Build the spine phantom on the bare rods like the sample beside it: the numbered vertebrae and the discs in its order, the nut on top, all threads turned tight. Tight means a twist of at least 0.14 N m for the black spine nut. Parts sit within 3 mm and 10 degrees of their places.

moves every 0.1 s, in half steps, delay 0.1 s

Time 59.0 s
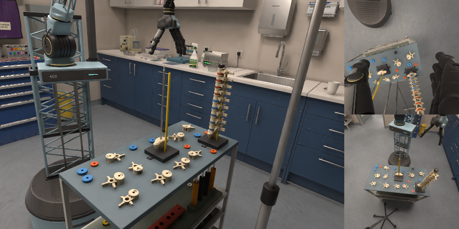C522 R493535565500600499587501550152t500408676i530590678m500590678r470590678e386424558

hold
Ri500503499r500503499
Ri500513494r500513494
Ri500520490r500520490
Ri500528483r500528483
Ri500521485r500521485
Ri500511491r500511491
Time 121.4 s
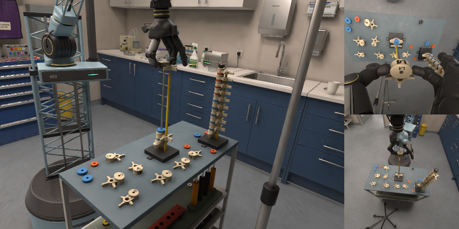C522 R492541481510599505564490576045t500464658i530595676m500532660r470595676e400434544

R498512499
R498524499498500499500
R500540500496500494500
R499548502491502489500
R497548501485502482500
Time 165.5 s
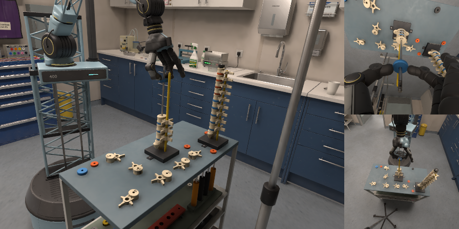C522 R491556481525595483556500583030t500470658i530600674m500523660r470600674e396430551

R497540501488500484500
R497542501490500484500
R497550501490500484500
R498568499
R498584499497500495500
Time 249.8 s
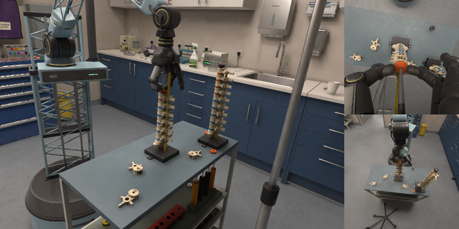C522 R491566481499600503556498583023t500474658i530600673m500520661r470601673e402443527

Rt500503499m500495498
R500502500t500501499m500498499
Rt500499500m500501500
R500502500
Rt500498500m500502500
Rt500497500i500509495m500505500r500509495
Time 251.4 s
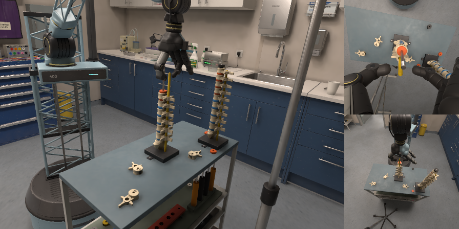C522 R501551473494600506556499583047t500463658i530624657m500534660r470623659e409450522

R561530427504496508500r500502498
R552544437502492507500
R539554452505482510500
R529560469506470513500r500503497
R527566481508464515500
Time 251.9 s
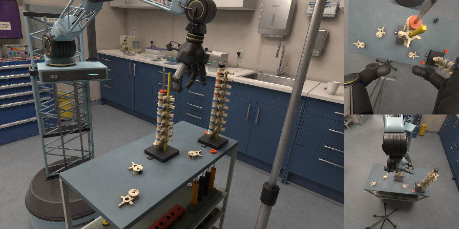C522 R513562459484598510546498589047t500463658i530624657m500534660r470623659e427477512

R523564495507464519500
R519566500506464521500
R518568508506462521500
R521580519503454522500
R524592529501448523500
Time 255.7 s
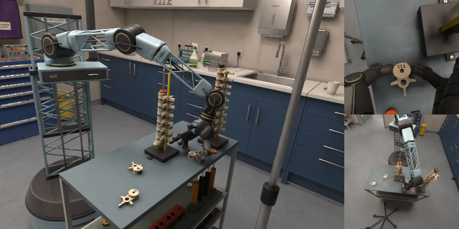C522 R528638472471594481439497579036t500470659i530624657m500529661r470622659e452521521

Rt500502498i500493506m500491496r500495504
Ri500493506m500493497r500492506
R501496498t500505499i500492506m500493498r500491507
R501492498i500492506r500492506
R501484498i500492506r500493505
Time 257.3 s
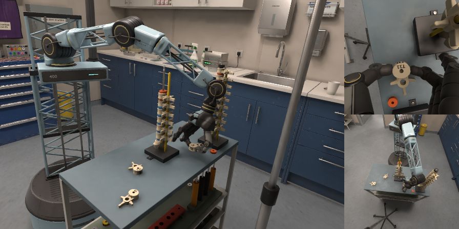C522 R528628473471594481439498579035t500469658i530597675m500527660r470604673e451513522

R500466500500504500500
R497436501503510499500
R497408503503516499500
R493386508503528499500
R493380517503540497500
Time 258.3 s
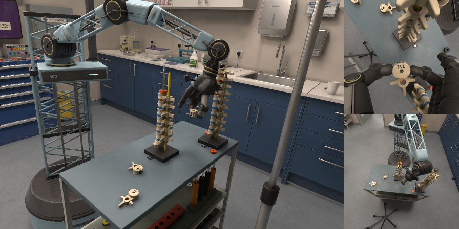C522 R524583478472596497485498599035t500469658i530594676m500527660r470604673e440485522

R481380500503550497500
R477378495501550498500
R472380489502550501500
R466384489501550503500
R458388486503550503500
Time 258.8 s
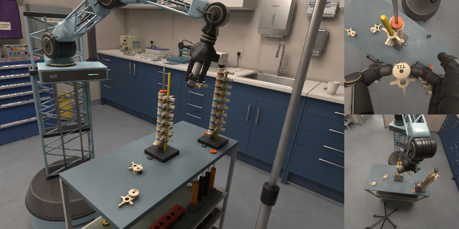C522 R519553478476597510529497596035t500469658i530594676m500527660r470604673e431473522

R444394490503550505500
R431406492503550505500
R417434505503548505500
R408466512503546503500
R421506517503536503500
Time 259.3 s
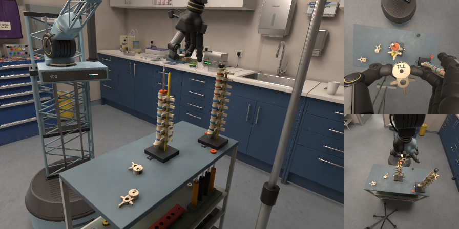C522 R502530478480596521567498574035t500469658i530594676m500527660r470604673e415454524

R440532516504524501500
R467542510
R486532506502504501500
R497516501
hold
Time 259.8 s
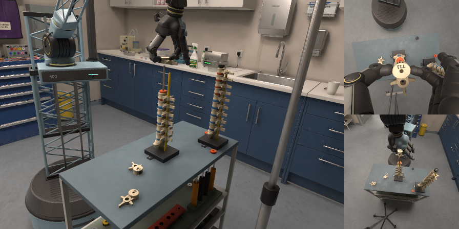C522 R491537481483595526578497563035t500469658i530594676m500527660r470604673e408449525

hold
hold
hold
R500504500
R500508500
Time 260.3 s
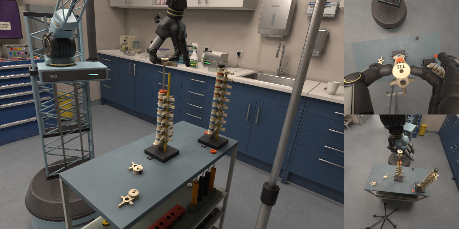C522 R491538481483595526578497563035t500469658i530594676m500527660r470604673e409449525

R500510500
R500510500
R500510500e506500506
R498510499e506500506
R499510502e503500503
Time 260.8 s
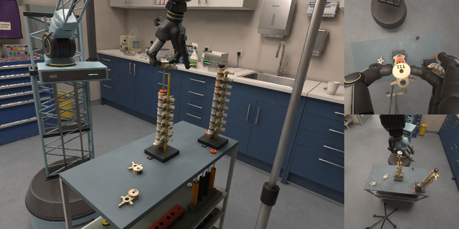C522 R491540481483595526578497563035t500469658i530594676m500527660r470604673e410449525

R499508502
hold
R500502500
hold
hold
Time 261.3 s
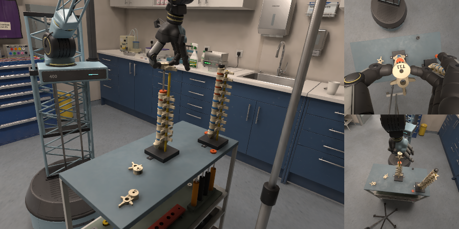C522 R491542481483595526578497563035t500469658i530594676m500527660r470604673e410449525

R500510500
R500522500
R500544500
R498560499
R498566499
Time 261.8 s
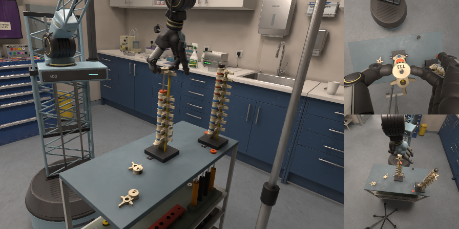C522 R491550481483595526578497563035t500469658i530594676m500527660r470604673e411451524

R498564499
R500554500498500499500
R500542500
R499526502
R500518500
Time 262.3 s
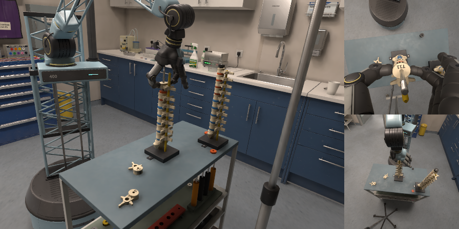C522 R491563481483595525578497563035t500469658i530594676m500527660r470604673e413454521

hold
hold
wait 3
Rt500502500m500496499r500502499
R500502500t500499500m500499500r500501500
Rm500501500
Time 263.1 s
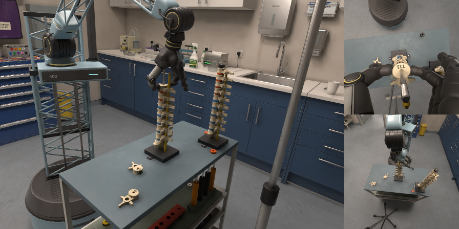C522 R491564481483595525578497563035t500469658i530594676m500528660r470605672e414455521

R500502500
R497500501t500499500m500501500
R497498503i500502499m500502500r500502499
R494490506t500496500m500504500
R490482511497500497500
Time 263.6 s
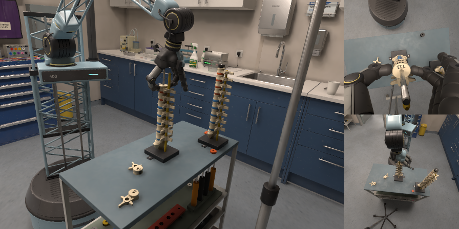C522 R491564481483595525578497563039t500467658i530595676m500530660r470605672e413454522

R484464522490500493500t500498500i500510495r500507495
R482450536483500488500i500519490r500510493
R490450556475500481500i500517490r500510493
R504460571468500475500i500517488r500510493e434418588
R524478577463500471500i500512491r500507494
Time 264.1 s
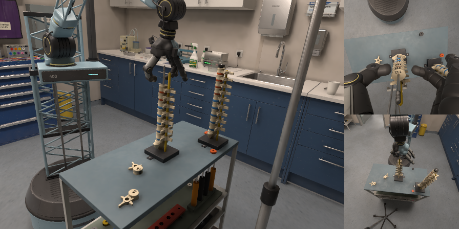C522 R488555490493599511578498563045t500465658i530613666m500533660r470615665e401437537

R539498580457500469500r500505495
R552516580459500470500i500505496r500505496
R561528578465498472500
R563538573472498476500e517498543
R566544568475500479500r500505496e530510518
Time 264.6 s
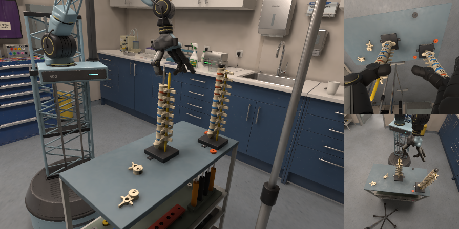C522 R501557509518596479577500564045t500465658i530624657m500533660r470620661e398429556

R571548565478502483500r500504496e544520508
R577554563485510487500e567534507
R582560558492522493500e587550516
R586566547499534497500e606566517
R586572538505542504500e613580515
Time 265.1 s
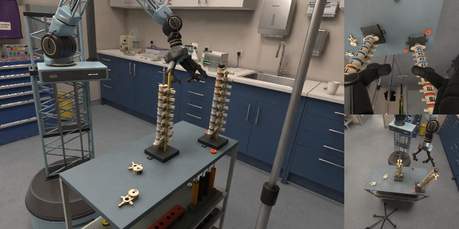C522 R520570524524590464583500555045t500465658i530624657m500533660r470625657e416439559

R584576533515544507500e614590518
R579582528520544509500e608598522
R576584525525538506500e596602504
R570590523528532505500e584606481
R564596516530520504500e571606462
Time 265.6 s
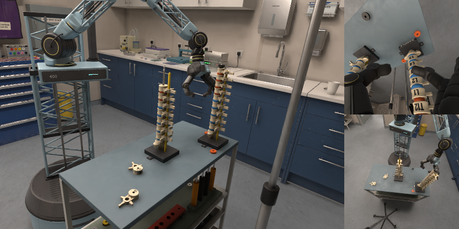C522 R541590532506596473598500521045t500465658i530624657m500533660r470625657e442465560

R556602514530508504500
R547606511528500503500
R537608508525500502500
R526598504517500499500
R514582502511498499500
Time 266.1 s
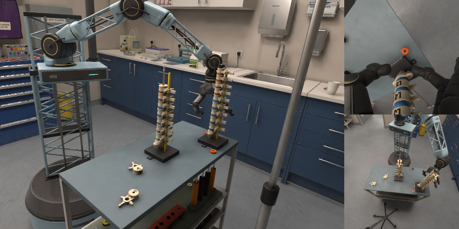C522 R554617536500600495599501514045t500465658i530624657m500533660r470625657e455492550

R504556501
R501536498
R501516498501500498500
hold
hold
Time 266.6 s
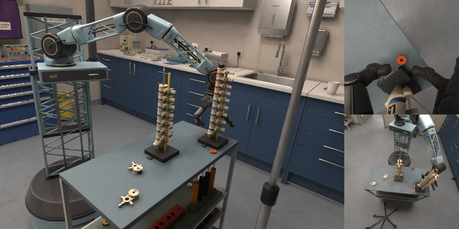C522 R555628537500600499599500515045t500465658i530624657m500533660r470625657e458499548

hold
hold
R498512499t500503500m500499500
R498528499m500498499
R500542500t500504499i500497503m500495498r500497503
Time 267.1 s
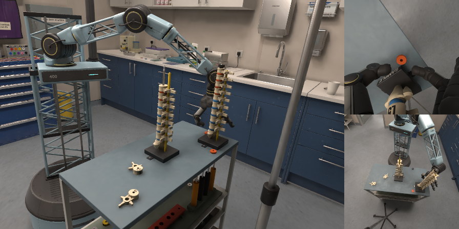C522 R555630537500600499599500515043t500466658i530624657m500533660r470625657e458500547

R501544498t500502500i500501500m500497500r500500501
R498536499t500502500i500499501m500498500r500499501
R498524499t500500501i500501499m500500501r500501499
R500510500
Rr500503497
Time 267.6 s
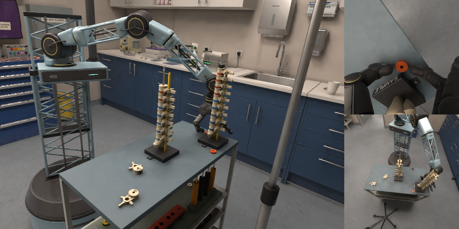C522 R555639536500600499599500515038t500469658i530623659m500529660r470622659e460506547

R500500500
hold
Rt500502500m500498500
Rt500506500m500495500r500503497
Rt500509500m500492500
Rt500511500m500490500
Rt500499499m500498499r500503497
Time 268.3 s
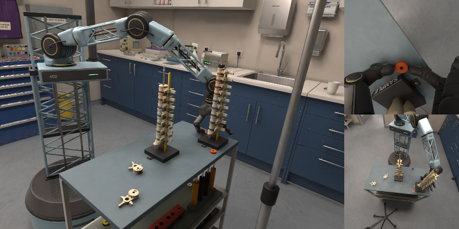C522 R555639537500600499599500515026t500474658i530623659m500524660r470621660e460506547

Rt500500498i500498501m500496498r500499500
Ri500494505r500496503
Rt500502499i500493506m500496499r500495504
R498498499t500503499i500495504m500496499r500497503
Ri500497502r500498501
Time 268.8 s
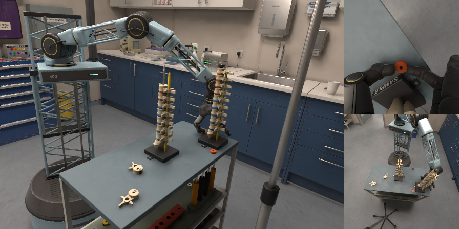C522 R555639537500600499599500515024t500474658i530615665m500521659r470613667e460506547

R500496500t500504499i500497502
R500496500m500495498r500497502
R500494500i500497502r500494504
R498488499
R500480500i500496502
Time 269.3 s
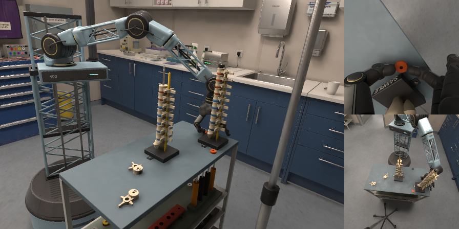C522 R555638536500600499599500515024t500475658i530611668m500522660r470608670e459505547

R500468500
R500460500i500497502r500499501
R500460500i500495503
R498470499
R500482500i500498501r500502498
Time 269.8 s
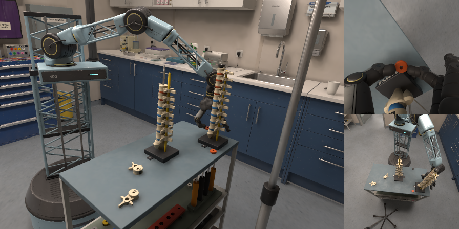C522 R555630537501600499599499515024t500475658i530605672m500522660r470606672e458499548

Ri500499500r500503497
Ri500499500r500502498
Ri500498501r500497502
R498498499i500498501r500494504
R498486499
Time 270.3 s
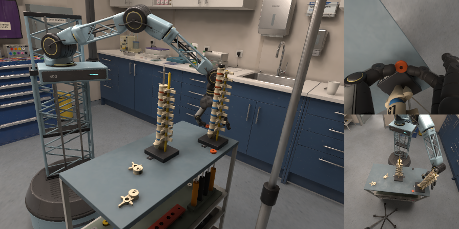C522 R555628537500600499599500515024t500475658i530602673m500522660r470606671e457499548

R498468499r500498501
R494438500496500499500
R486412498492500498500
R478390497486500498500
R468384496480500498500r500499500
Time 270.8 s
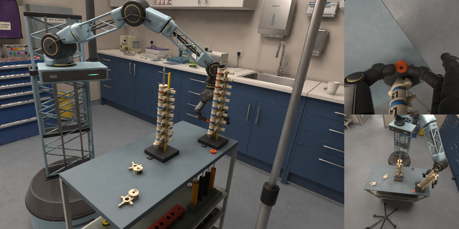C522 R553614536502600495599499515024t500475658i530601674m500522660r470602673e452484551

R461384496475500498500
R453384495472500497500
R448386492470500496500r500499501
R445388489470500496500
R442392485471496499500
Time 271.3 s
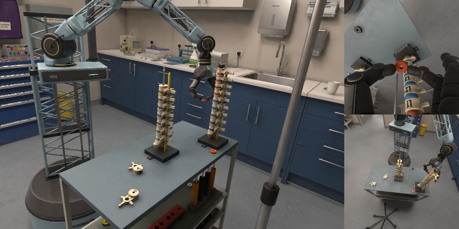C522 R542585534506596473599498515024t500475658i530601674m500522660r470601673e438458566

R438394482471490499500
R437396480476482496500
R437396475480474496500
R433398466488470498500
R434400464494468500500
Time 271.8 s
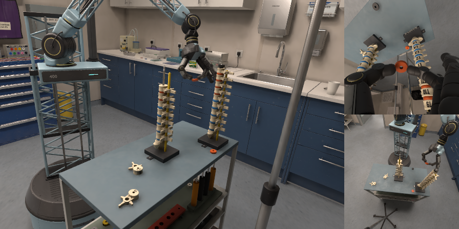C522 R527558528515588456595498530024t500475658i530601674m500522660r470600674e415437573

R436402456501468503500
R439406449506468506500
R447418443514470509500
R456430442517472512500
R461440437518472514500
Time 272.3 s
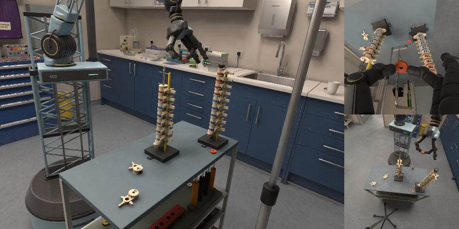C522 R511535517523591466583500555024t500475658i530601674m500522660r470600674e392425565

R464448430520472517500
R465456419522472517500
R465468407522470522500
R462484397524468524500
R456510395522472524500
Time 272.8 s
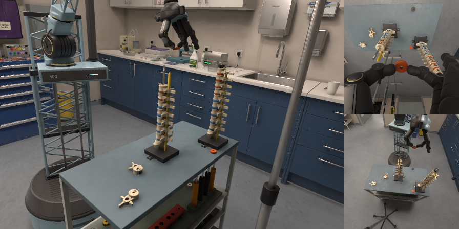C522 R501523498514598487566501575024t500475658i530601674m500522660r470600674e390428550

R455534404519480521500
R463554431513490517500
R477562461507498511500
R488552484
R495534496501500503500
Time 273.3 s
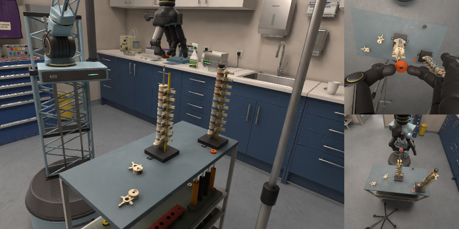C522 R492534480501600500556499583024t500475658i530601674m500522660r470600674e395435536

R498516499
hold
hold
hold
hold
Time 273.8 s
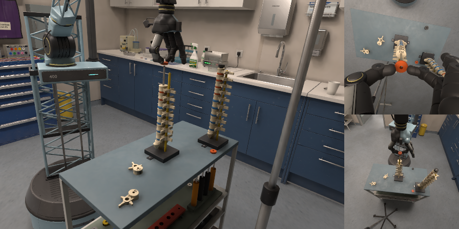C522 R491537480500600501556499583024t500475658i530601674m500522660r470600674e396436535

R500502500
R500504500
R500508500
R500510500
R500510500
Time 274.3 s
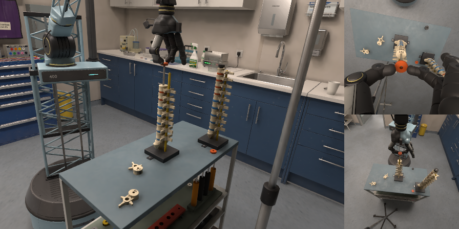C522 R491539480500600501556499583024t500475658i530601674m500522660r470600674e396436535

R500510500
R500510500
R500510500
R500510500
hold
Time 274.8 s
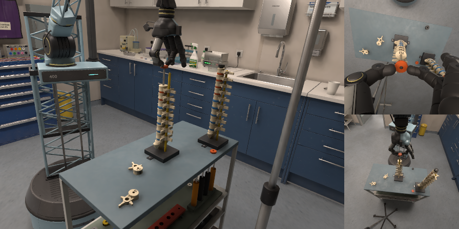C522 R492541480500600501556499583024t500475658i530601674m500522660r470600674e397436535

hold
hold
R498512499
R498526499
R500548500
R500558500
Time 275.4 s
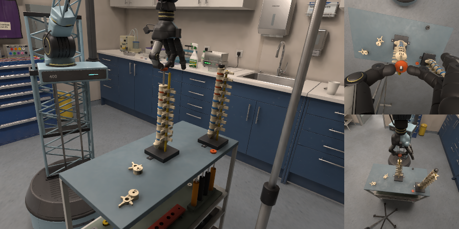C522 R491545480500600501556499583024t500475658i530601674m500522660r470600674e398438533

R500558500
R500548500
R499532502e512506502
R499520502e507502504
R499508502
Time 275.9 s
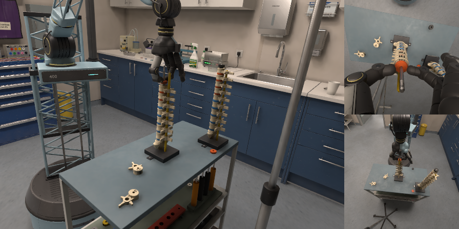C522 R492557480500600501556499583024t500475658i530601674m500522660r470600674e401440532

hold
hold
hold
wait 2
Rt500502499m500497499
R500500500t500501500m500499500
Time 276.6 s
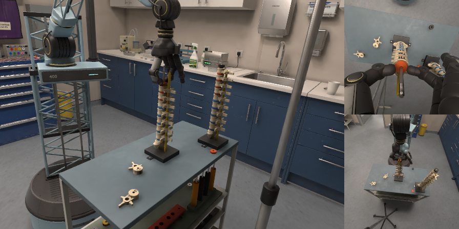C522 R491558480500600501556499583024t500475658i530601674m500521660r470600674e401440532

R500502500t500499500m500501500
hold
Rt500498500m500502500
Rt500496500i500511494m500505500r500511493
Rt500493500i500516490m500508500r500515490
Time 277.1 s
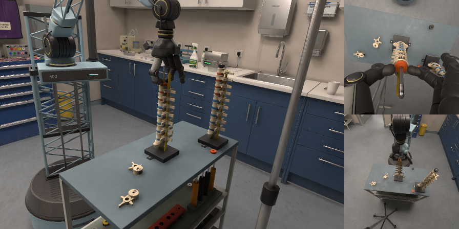C522 R492558480500600501556499583027t500473658i530603673m500524660r470602673e401440532

Rt500491500i500516489m500509500r500519487
Ri500513490m500507500r500514489
Rt500496500i500509492r500509493
Ri500506495r500505496
hold
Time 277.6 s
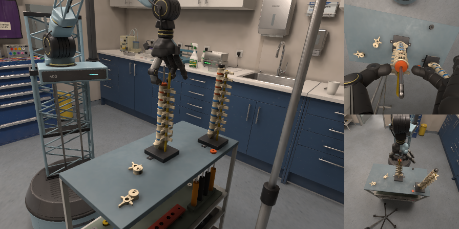C522 R492558480500600501556499583045t500465658i530622658m500533660r470623658e401440532

Ri500502498r500501499
hold
R498500499
Rr500503497
R495494503
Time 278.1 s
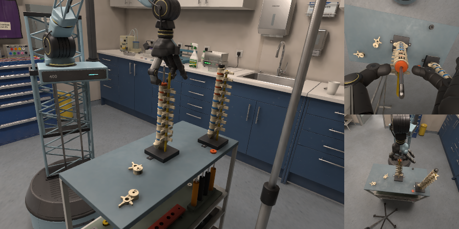C522 R491558480500600501556499583045t500464658i530624657m500533660r470622660e401440532

R492486506500502500500
R481470513498506499500
R470454520498514499500
R460440527499528497500
R452430531497546495500
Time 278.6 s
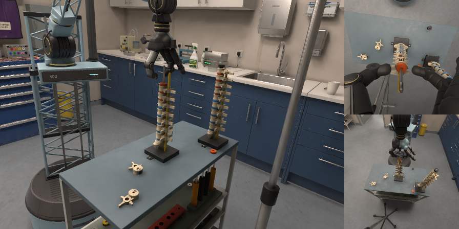C522 R486550484502600499565499576045t500464658i530624657m500533660r470622659e395434538

R447430527495560496500
R445434520495568496500
R448442506493570496500
R445450489492572498500
R446466472492574498500
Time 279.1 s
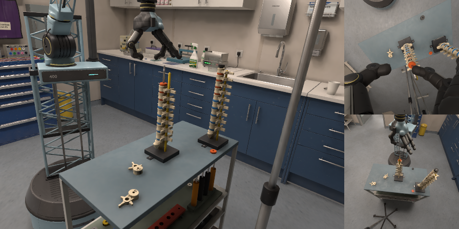C522 R472534487504600491596498527046t500464658i530624657m500533660r470622659e381423554

R450488454492574499500
R460510443492572499500
R470532438493572502500
R482550438493572502500
R492564439493570502500
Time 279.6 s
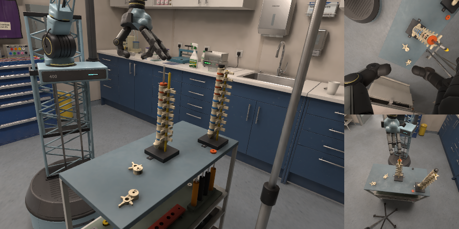C522 R462537473496599485593498463045t500464658i530624657m500533660r470622659e384425552

R498570442496570501500
R500576448497570501500
R505580451498570499500
R508582454498568499500
R508582456499568497500
